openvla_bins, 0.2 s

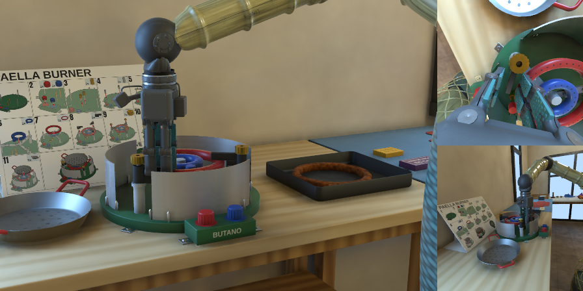R -111 34 1154, 0 97 24, 11 -24 96, 33. Base. Camera 406, 0 -97 -24

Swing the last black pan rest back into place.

128 128 128 128 128 128 1 128 128 128
